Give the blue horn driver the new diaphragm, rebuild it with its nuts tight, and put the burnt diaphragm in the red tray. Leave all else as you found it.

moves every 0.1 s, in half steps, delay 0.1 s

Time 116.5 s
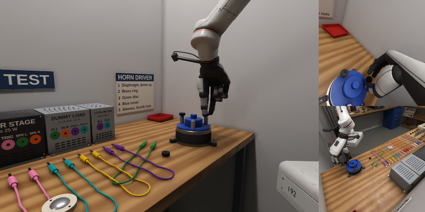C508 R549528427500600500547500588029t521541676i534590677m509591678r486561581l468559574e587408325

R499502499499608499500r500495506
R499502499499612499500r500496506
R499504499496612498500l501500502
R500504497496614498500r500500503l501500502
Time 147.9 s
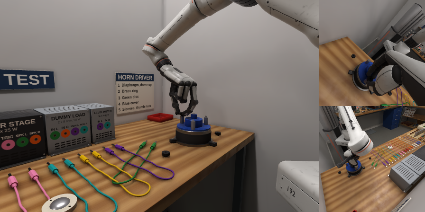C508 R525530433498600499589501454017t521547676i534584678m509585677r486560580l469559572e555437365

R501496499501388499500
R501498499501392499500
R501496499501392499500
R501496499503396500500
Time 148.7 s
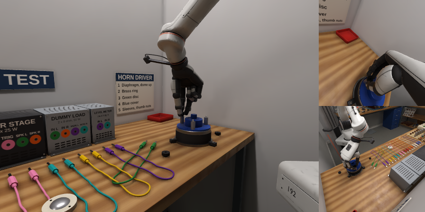C508 R525530433501600499543501590017t521546676i534583678m509584677r486561580l469559572e574413336

R501498499501438504500
R501498499500440503500
R501498499501454501500
R501498499501478501500
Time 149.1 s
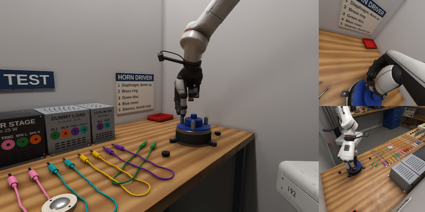C508 R525530432501600499491501600017t521546676i534583678m509585677r486561580l469559572e583410330

hold
R500498500500500503500
hold
hold
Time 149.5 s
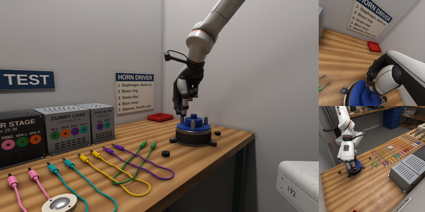C508 R525529432501600500481500598017t521546676i534583678m509585677r486561580l469559572e585409329

Rt501508498i499496499m500497499
R500498500500502500500t500501500i500499500m500499500
R501498499500524500500t500499500i500501500m500501500
R501498499500546500500t500499500i500502500m500502500
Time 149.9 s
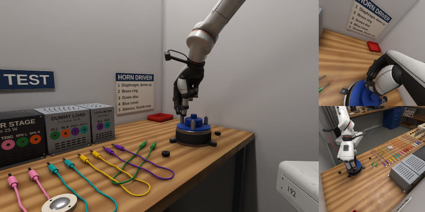C508 R525529432500600500482500598018t521545677i534584678m509585677r486561580l469559572e585409329

R500498500501556499500t500498500i500502500m500502500
R500498500500562497500t500498500i500503500m500502500
R500500500500574497500t501495500i500507500m500505500r500498503l500499502
R500500500500588497500m500505500r500497509l500499505
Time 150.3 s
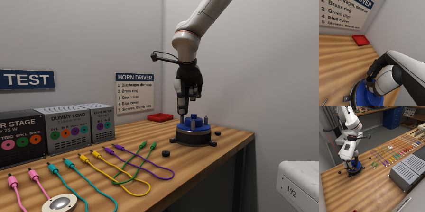C508 R525529433499600500528500596024t520543677i534587678m509588678r486560580l469559573e580411332

R499500499500596497500t501498500r500499507l501496506
R499502499499600499500r500499504l501498507
R501502499499600499500m500501500r500500503l500500504
R501502499499604499500l500501504
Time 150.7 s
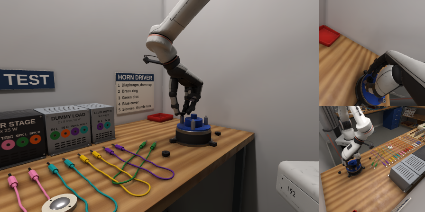C508 R525529433499600501585500553032t521540677i534593678m509593678r486558588l469556580e566418343

R500502497499608499500r500500503
R501504499497610500500r500500503l501499503
R503502497497614500500r500500503l501499501
R503502497497616500500l501499501
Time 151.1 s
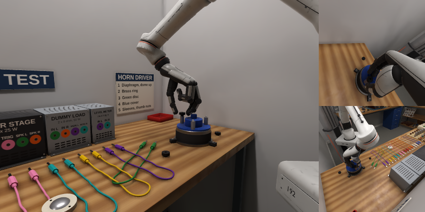C508 R525529433500600501596500473032t521540677i534593678m509593678r486558592l469556584e555431359

R501502499497612503500r500499502
R501502499497612503500
R503500497499606501500
R503498497500598503500
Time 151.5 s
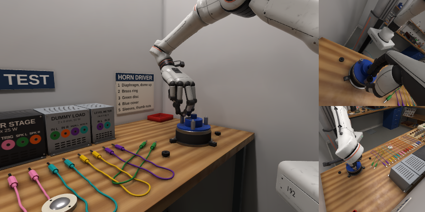C508 R525530433501600500544500410032t521540677i534593678m509593678r486557594l470555585e557443373

R503496497500594503500
R501496499498572504500
R501496499500536506500
hold
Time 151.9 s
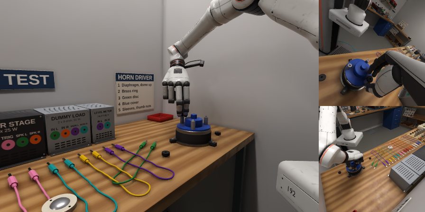C508 R525529433501600499486500401032t521540677i534593678m509593678r486557594l470555585e565441376

hold
hold
Rt500506500i500494500m500495500
Rm500490500
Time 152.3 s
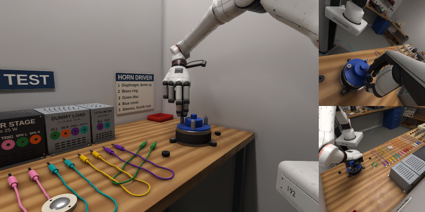C508 R525529433500600500485500401032t521540677i534593678m509593678r486557594l470555585e566440376

Rt500506500i500494500m500495500
Rt500501500i500495500m500495500
Rt500504498i499498499m500500499r500500499
Rt500508498i499497499m499497499r500501496l500501497
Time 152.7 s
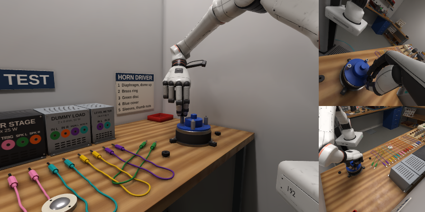C508 R525529433499600500485500401020t522544677i534585678m509586678r486557594l470555585e566440376

Rt501512497i499496498m499496498r500500496l501501496
Rt501511497r500500496l501501496
Ri499495498m500496498r500500496l501501496
Ri499495499r500500496
Rt500512497m500495498r500501496l500501497
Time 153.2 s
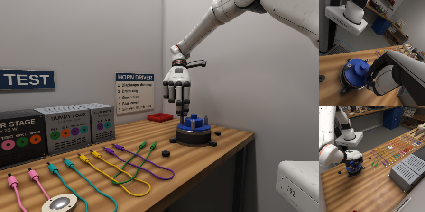C508 R525529433499600500485500401018t522546676i534585678m509585677r486557588l470557580e566440376

Rt500510498m500496499r499501496l500501497
R500498497500480500500t500512497r499501496l500501497
R500498497500442500500t501513496i499494498m500495498r500501496l500501497
R500498497501414499500t501514496r500501497l500501497
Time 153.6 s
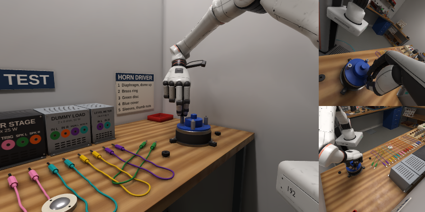C508 R525529433499600500491500400018t521546677i533585678m509585678r486558583l469558575e566441376

R500498497501404499500t501515496m500494498r500502498
R500498497500398497500i499494498
R500498497500390497500r499502499
R501498499500386497500
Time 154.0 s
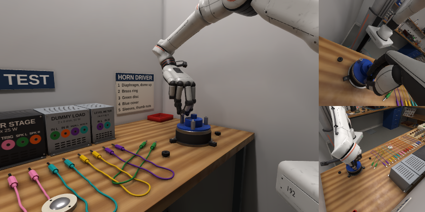C508 R525529433498600500557501418017t522547676i534585678m509585678r486560580l469559573e557442372

R501498499500386497500
R501496499502384496500
R501496499503388497500
R501496499501388499500
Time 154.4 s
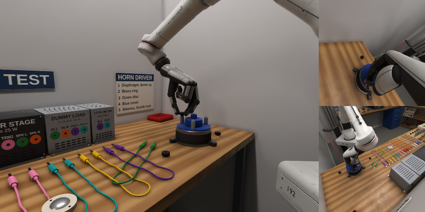C508 R525529433499600499598501478017t522547677i534585678m509585678r485560580l469559573e555431359

R501496499501392499500
R501496499503396500500
R501496499501398501500
R501498499501402501500
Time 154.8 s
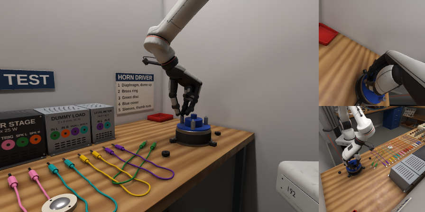C508 R525529432501600499576500565017t522547677i534584678m509585678r485560580l469559573e566418343

R501498499503408503500
R501496499503422503500
R501498499501434501500
R501498499501440501500
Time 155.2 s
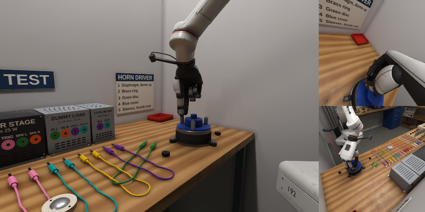C508 R525529432501600499517501598017t522547677i534584678m509585678r485560580l469559573e580411332

R501498499500448503500t500514496m500494497r500501499
R501498501500470503500
hold
R500498500501500501500
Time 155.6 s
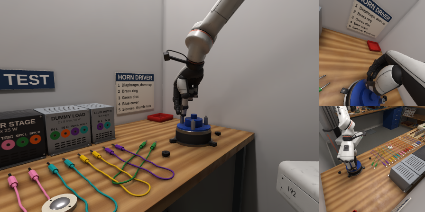C508 R525529432501600499482501598017t521547677i534584678m509585677r486561580l469559572e584410330

hold
hold
Rt500510497i499496499m500496498
R500496500500502500500t500503500i500499500m500499500
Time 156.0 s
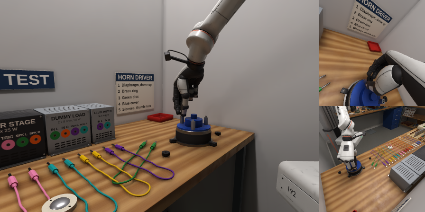C508 R525529432500600500481500598017t521547677i534584678m509585677r486561579l469559572e585409329

R500498500500522500500t500499500i500501500m500501500
R500498500500546500500t500499500i500501500m500501500
R500498500501556499500t500499500i500502500m500502500
R501498499501562499500t501498500i500503500m500502500
